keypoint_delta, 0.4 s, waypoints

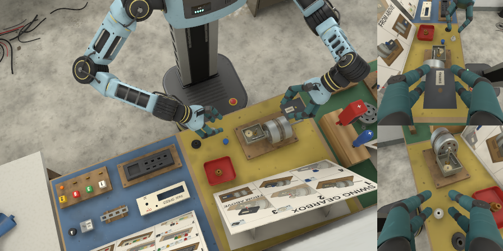R 24 1084 411, 71 70 0, 0 -1 -100, 29, tips 19 -23 131, 19 23 131, -19 23 131, -19 -23 131. L 269 1003 432, -64 73 -24, -35 0 94, 36, tips 19 26 131, 19 -26 131, -19 -33 132, -19 33 132. Base. Camera 1165, -6 93 35, 100 7 0

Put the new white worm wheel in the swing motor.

R500509501499499502499499502i500499500m500499500r500500500 L500500500499500504502500495t500499500i500500500m500543482r500456481 B500500500
